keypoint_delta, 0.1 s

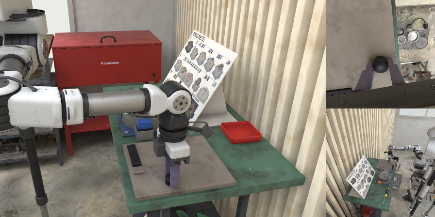R 32 500 643, 0 100 0, 31 0 -95, 32. Base. Camera 519, 1 43 90, 100 -2 0

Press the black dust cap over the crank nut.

R499479505510500471491500529 B500500500
